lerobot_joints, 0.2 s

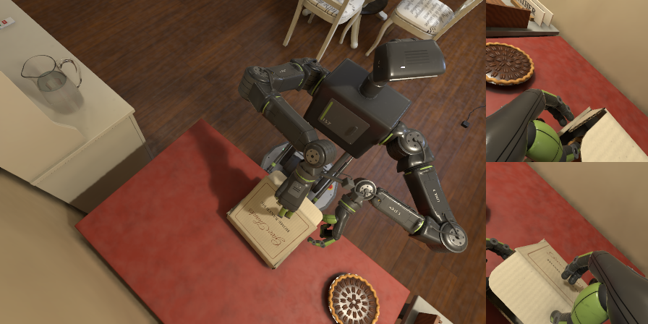R joints 115 11 -89 87 -92 86 -110, 480 48 215, -14 1 -99, 98 13 -14, 49, tips 15 15 124, 24 79 125, 7 79 126, -10 40 66, -22 39 60. L joints 80 57 -81 140 29 -86 164, 480 158 131, 65 -59 -48, -56 -80 21, 32, tips 15 -24 124, 24 -71 125, 7 -70 125, -10 -41 60, -21 -39 55. Torso joints 264. Base. Camera 796 25 1005, -36 -21 -91, -66 74 10
{"right_j1.pos": 115.2, "right_j2.pos": 11.3, "right_j3.pos": -88.7, "right_j4.pos": 86.7, "right_j5.pos": -92.0, "right_j6.pos": 85.8, "right_j7.pos": -110.4, "right_grip.pos": 51, "right_thumb_x.pos": 15.5, "right_thumb_y.pos": 14.8, "right_thumb_z.pos": 124.2, "right_index_x.pos": 24.0, "right_index_y.pos": 79.0, "right_index_z.pos": 125.2, "right_middle_x.pos": 6.6, "right_middle_y.pos": 78.8, "right_middle_z.pos": 125.5, "right_ring_x.pos": -10.0, "right_ring_y.pos": 40.3, "right_ring_z.pos": 66.0, "right_little_x.pos": -21.6, "right_little_y.pos": 39.2, "right_little_z.pos": 59.6, "left_j1.pos": 80.4, "left_j2.pos": 57.4, "left_j3.pos": -81.0, "left_j4.pos": 140.0, "left_j5.pos": 28.8, "left_j6.pos": -86.3, "left_j7.pos": 164.2, "left_grip.pos": 33, "left_thumb_x.pos": 15.0, "left_thumb_y.pos": -23.7, "left_thumb_z.pos": 124.0, "left_index_x.pos": 24.1, "left_index_y.pos": -70.9, "left_index_z.pos": 124.8, "left_middle_x.pos": 7.3, "left_middle_y.pos": -70.3, "left_middle_z.pos": 124.8, "left_ring_x.pos": -10.0, "left_ring_y.pos": -40.9, "left_ring_z.pos": 60.3, "left_little_x.pos": -21.3, "left_little_y.pos": -39.1, "left_little_z.pos": 54.8, "t1.pos": 264.3, "forward.pos": 0.0, "left.pos": 0.0, "turn_left.pos": 0.0}

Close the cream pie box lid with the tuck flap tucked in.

{"right_j1.pos": 115.5, "right_j2.pos": 11.4, "right_j3.pos": -88.8, "right_j4.pos": 88.0, "right_j5.pos": -92.0, "right_j6.pos": 86.4, "right_j7.pos": -108.3, "right_grip.pos": 50, "right_thumb_x.pos": 15.3, "right_thumb_y.pos": 15.4, "right_thumb_z.pos": 124.5, "right_index_x.pos": 23.8, "right_index_y.pos": 79.6, "right_index_z.pos": 125.4, "right_middle_x.pos": 6.5, "right_middle_y.pos": 79.1, "right_middle_z.pos": 125.3, "right_ring_x.pos": -9.9, "right_ring_y.pos": 40.3, "right_ring_z.pos": 65.9, "right_little_x.pos": -21.4, "right_little_y.pos": 39.2, "right_little_z.pos": 59.6, "left_j1.pos": 80.4, "left_j2.pos": 58.6, "left_j3.pos": -80.3, "left_j4.pos": 140.8, "left_j5.pos": 32.6, "left_j6.pos": -85.9, "left_j7.pos": 163.1, "left_grip.pos": 28, "left_thumb_x.pos": 14.5, "left_thumb_y.pos": -25.9, "left_thumb_z.pos": 124.4, "left_index_x.pos": 23.4, "left_index_y.pos": -68.7, "left_index_z.pos": 125.2, "left_middle_x.pos": 6.6, "left_middle_y.pos": -68.5, "left_middle_z.pos": 125.3, "left_ring_x.pos": -9.9, "left_ring_y.pos": -41.8, "left_ring_z.pos": 63.6, "left_little_x.pos": -21.0, "left_little_y.pos": -39.4, "left_little_z.pos": 56.0, "t1.pos": 264.6, "forward.pos": 0.0, "left.pos": -0.1, "turn_left.pos": 0.0}
